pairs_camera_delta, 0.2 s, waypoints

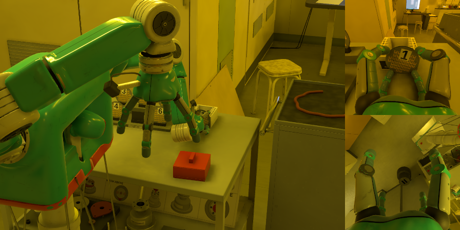R -27 33 930, 1 91 42, 25 -41 88, 126, tips 0 -73 123, 72 0 123, 0 72 123, -72 0 123. L 110 17 1989, 34 -21 91, 70 -59 -40, 68, tips 0 42 123, 42 0 123, 0 -39 123, -40 0 123. Base. Camera 1777, -1 -91 -42

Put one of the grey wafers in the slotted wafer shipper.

R: position x=+0 y=+0 z=+0 thumb thumb_x=+0 thumb_y=+0 thumb_z=+0 index index_x=+0 index_y=+0 index_z=+0 middle middle_x=+0 middle_y=+0 middle_z=+0 ring ring_x=+0 ring_y=+0 ring_z=+0 | L: position x=-1 y=+1 z=+1 rotation rx=+0.0 ry=-0.5 rz=-0.1 grip=+8 thumb thumb_x=+0 thumb_y=+0 thumb_z=+0 index index_x=+1 index_y=+0 index_z=+0 middle middle_x=+0 middle_y=-7 middle_z=+0 ring ring_x=-7 ring_y=+0 ring_z=+0 | base forward=+0 left=+0 turn_left=+0.0
